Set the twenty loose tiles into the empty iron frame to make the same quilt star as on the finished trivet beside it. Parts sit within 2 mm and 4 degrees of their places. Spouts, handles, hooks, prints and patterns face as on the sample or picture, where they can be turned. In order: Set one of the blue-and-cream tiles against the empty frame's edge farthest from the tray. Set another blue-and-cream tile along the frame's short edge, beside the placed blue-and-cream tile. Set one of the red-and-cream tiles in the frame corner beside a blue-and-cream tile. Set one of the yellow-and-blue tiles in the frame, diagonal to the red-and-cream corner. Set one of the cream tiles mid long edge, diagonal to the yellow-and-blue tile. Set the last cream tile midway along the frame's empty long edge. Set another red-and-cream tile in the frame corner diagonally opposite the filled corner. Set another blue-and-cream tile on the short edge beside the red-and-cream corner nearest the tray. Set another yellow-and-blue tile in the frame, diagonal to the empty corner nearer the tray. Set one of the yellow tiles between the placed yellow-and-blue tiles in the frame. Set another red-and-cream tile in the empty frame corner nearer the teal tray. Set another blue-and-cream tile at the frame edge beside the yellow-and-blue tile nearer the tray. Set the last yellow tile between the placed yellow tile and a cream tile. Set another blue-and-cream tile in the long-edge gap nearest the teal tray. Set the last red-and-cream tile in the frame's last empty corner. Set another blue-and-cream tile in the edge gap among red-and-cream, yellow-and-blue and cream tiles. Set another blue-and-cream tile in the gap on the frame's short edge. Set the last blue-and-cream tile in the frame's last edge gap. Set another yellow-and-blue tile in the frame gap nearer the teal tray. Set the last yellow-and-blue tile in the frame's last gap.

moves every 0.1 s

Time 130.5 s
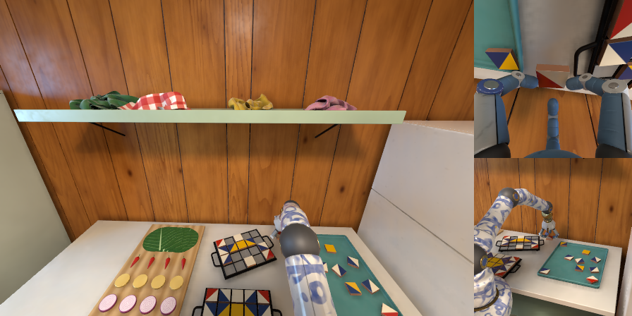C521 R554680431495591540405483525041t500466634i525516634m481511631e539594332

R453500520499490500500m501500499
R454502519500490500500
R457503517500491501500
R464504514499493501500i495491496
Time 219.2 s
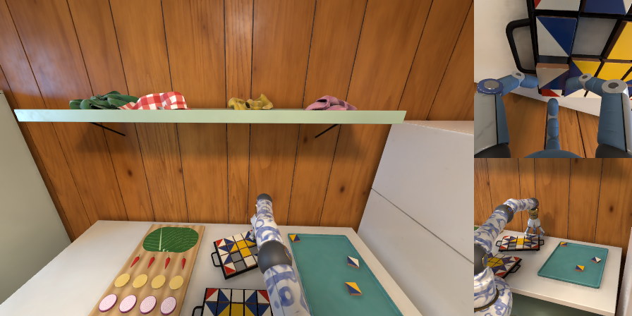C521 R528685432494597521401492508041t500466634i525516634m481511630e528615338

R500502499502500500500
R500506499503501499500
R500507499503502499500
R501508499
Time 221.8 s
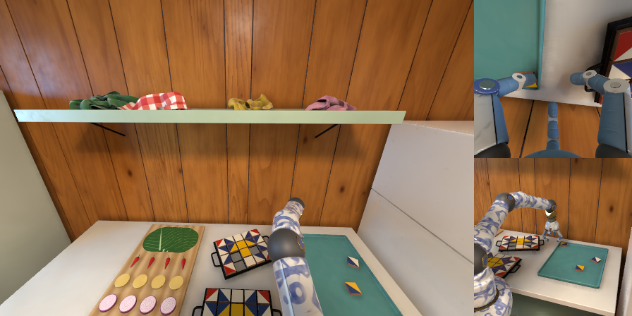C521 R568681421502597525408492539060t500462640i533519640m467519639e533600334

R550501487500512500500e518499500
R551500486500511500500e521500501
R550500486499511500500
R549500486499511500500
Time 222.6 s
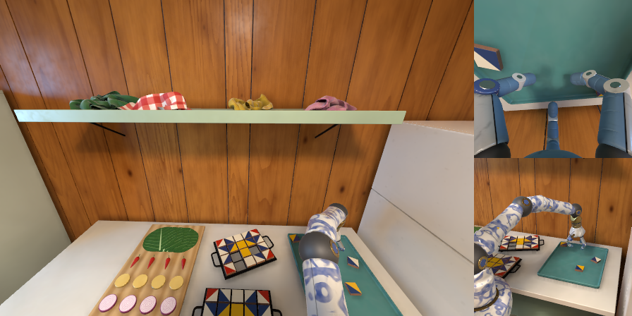C521 R613681410510597522428492569060t500462640i533519640m467519639e555602334

R550502486500511499500e528515499
R547503487500510500500e531516497
R545505487500510500500
R538507489500509500500
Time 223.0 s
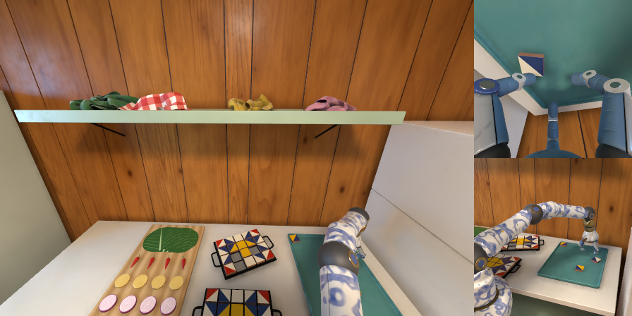C521 R633684404514597520439492579060t500462640i533519640m467519639e568610333

R531508491501507500500
R521507494501505500500
R513506497
R506504499500501499500
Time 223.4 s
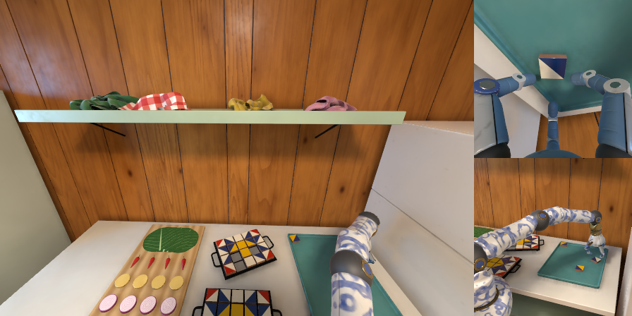C521 R642687401515597520444491583060t500462640i533519640m467519639e577616331

hold
R500500500
R500500500500500500500
hold
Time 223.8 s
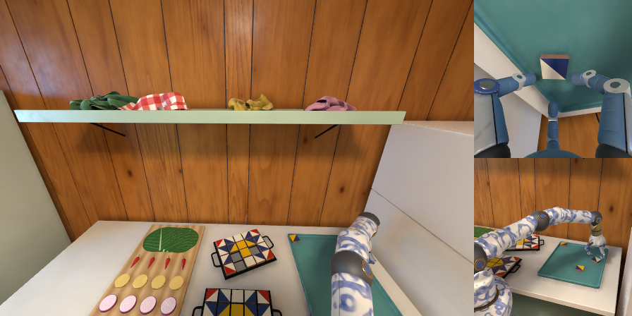C521 R642687401515597520445492583060t500462640i533519640m467519639e577616331

hold
R499503500
R499507500
R499510500
R499511500
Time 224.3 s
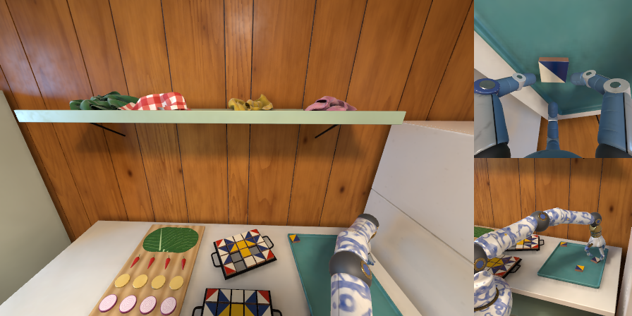C521 R642690402515597520445492583060t500462640i533519640m467519639e577617331

R499508500
R500505500
hold
hold
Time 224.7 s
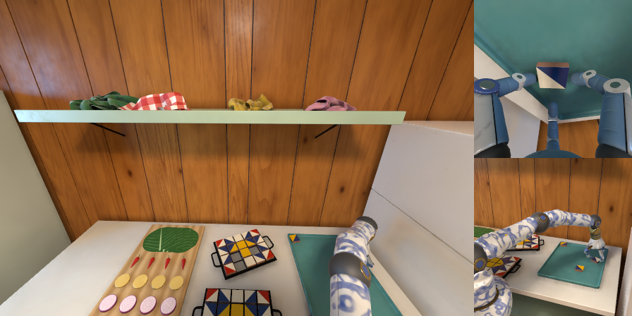C521 R641692402515597520445492583060t500462640i533519640m467519639e577618331

hold
R500500500t500502498i497499497m502499497
R500501500t500505494i495497494m504498494
Rm504498494
Rt500503496i496498496m504498496
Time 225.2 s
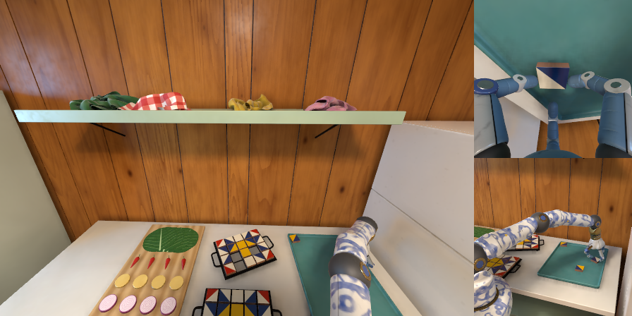C521 R641693402515597520445492583051t500466635i529516635m471517634e577618331

R500501500i496498498m504498498
Rt500501499
Rt500502499m502499500
R500498500t500501501
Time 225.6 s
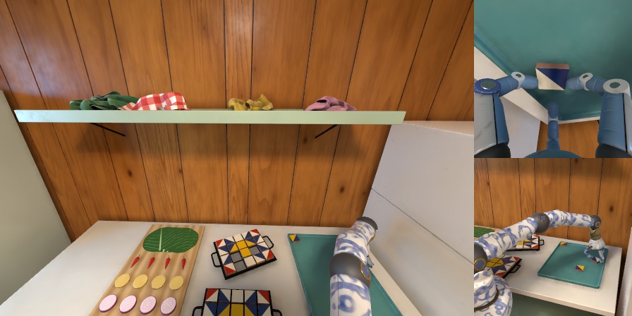C521 R641693402515597520445492583046t500467634i526516633m475515632e577619331

R500495500t500502501i496496497m503498498
R499492500500500499500t500505500i493494496m506496497
R497488499t500506499i492494496m506496497
R494485499500501500500t500508497i492494497m506497498
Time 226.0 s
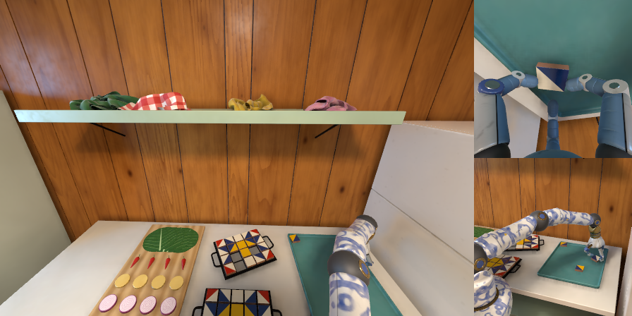C521 R641690401516597520444492583042t500466636i524516632m479512630e575616331

R485482499500502501500t500508495i494493497
R475483499499503500500i495492497
R463486498499505500500i496491497e459476507
R454491498500507501500e452476506
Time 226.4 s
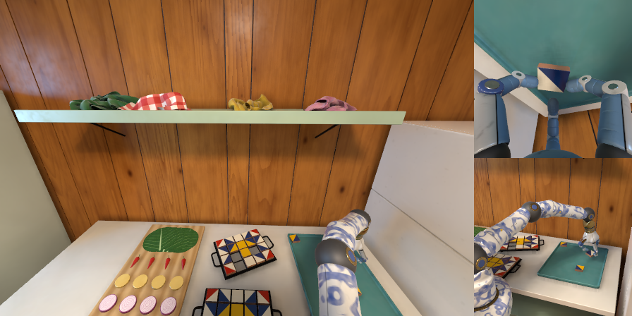C521 R631683401517597519449492585039t500467635i523517633m483510629e563606333

R449495497500508501500t500507497i497490497m499500501e451478503
R447498497499508500500t500506497
R446500497499508500500i497490497m498501501
R446500497499508501500i497491497
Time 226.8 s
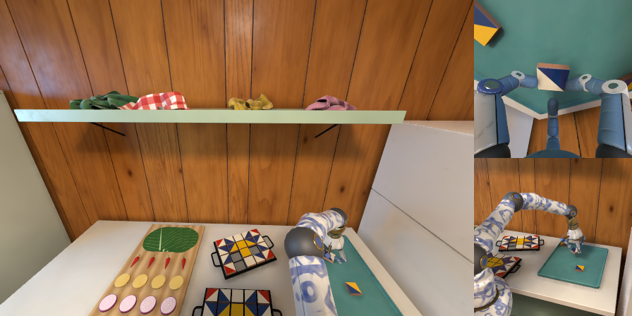C521 R608681399518597518459491591040t500466635i524516633m482510630e542597333

R446500497499508501500t500506497e457492495
R446500497499507501500e457496494
R446500497499507501500
R446500497499508501500t500507496i494491496m501499499
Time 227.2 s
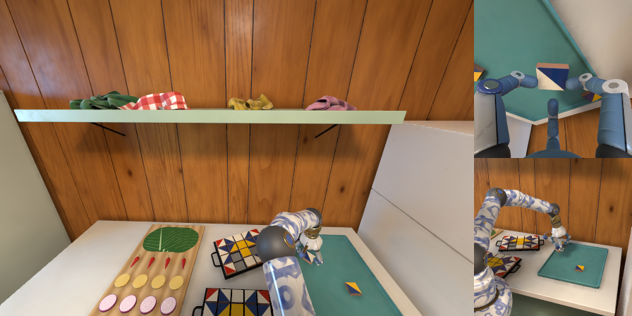C521 R584681398519597515470491595041t500466634i525516634m481511630e523593329

R446501497499508501500
R446500497499508501500e463502488
R447500497499507501500e464504487
R446501496499507501500e467504486
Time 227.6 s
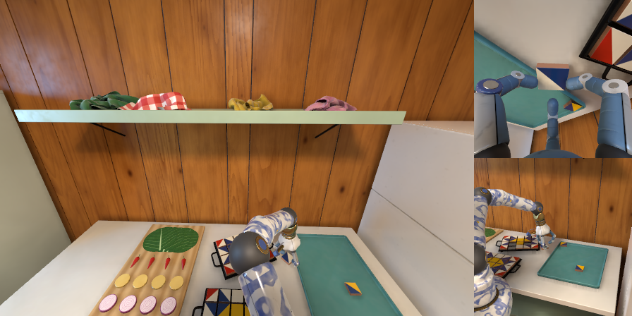C521 R560682396520597512482491598040t500466634i525516634m482510629e507594324

R446500496499508500500e469505485
R446499497499508500500e471506485
R447500497500507501500e474507486
R448502496500507501500e476508486
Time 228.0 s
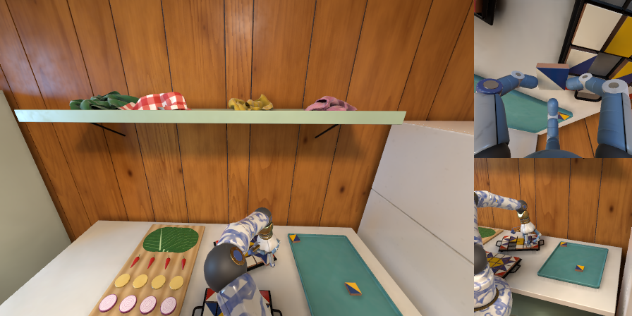C521 R536682394521597510493491599040t500466634i525516634m482510629e493596317

R449502496500507501500e478509487
R451503497500507501500e481510489
R459505497499506501500e486511493
R468505498499505501500
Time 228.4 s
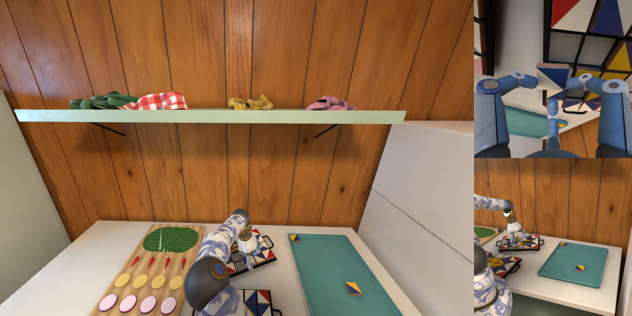C521 R516683393522597508504491600040t500466634i525516634m482510629e485600312

R478505499500503500500
R486503499500502500500
R493502499
R498501500500500501500
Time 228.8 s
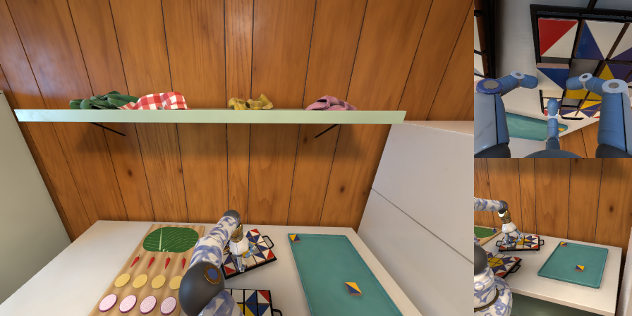C521 R509685392522597507508492599040t500466634i525516634m482510629e483603310

hold
hold
R500500500
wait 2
R501503501
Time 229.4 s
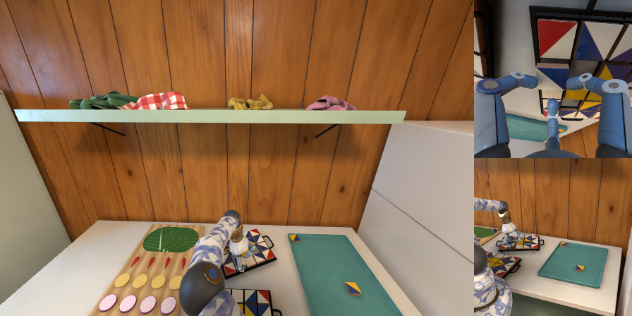C521 R508685392521597507508491599040t500466634i525516634m482510629e483602311

R501506502501500500500
R500508502
R500509501
R500507501
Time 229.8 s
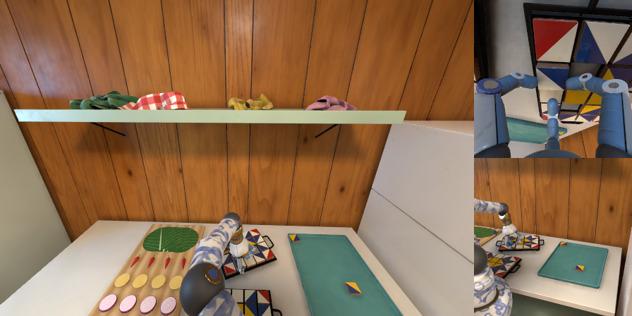C521 R509688393521597507508491599040t500466634i525516634m482510629e483604311

R500504501
hold
hold
Rt500507498i495491496m500501501
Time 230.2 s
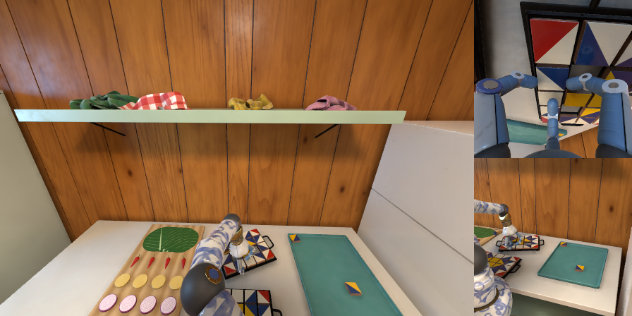C521 R508689393521597508508491599040t500466634i525516634m482510629e483605312

hold
hold
Rt500503499i497496498
R500499500t500500499i500501500m500499499
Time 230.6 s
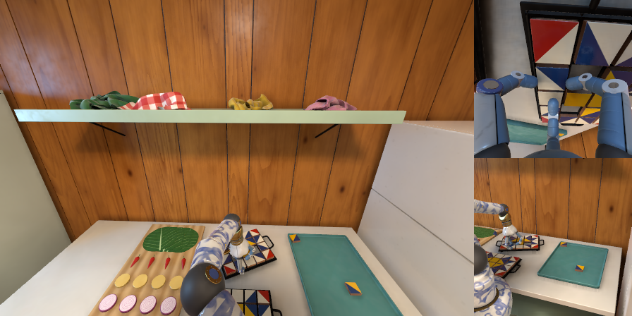C521 R509689393521597508508491599041t500466634i525516634m482511630e483605312

R500498500t500499500i501501500m499500499
R501497500t500498502i502501500m498500499
R501495500t500498503i503501500m497501500
R500494500t500495507i507504506m488507509
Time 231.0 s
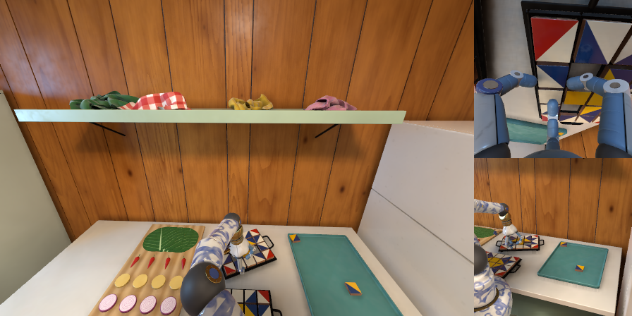C521 R509688393521597508508491599044t500464636i527517634m480511629e483604312

R501491500t500490510i510505512m484510516
R503488502501499500500t500489508i509504510
R508487506502495499500t500494505i507503507m489506509
R513488510502492498500t500497502m494503503
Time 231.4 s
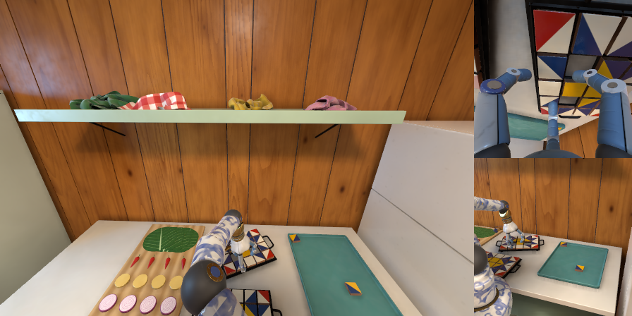C521 R510684395522597510504489599073t500453646i538522645m464521645e484601311

R519490514503489498500t500501500e506496504
R523493518504486498500
R525496520505485497500
R527498520505484497500
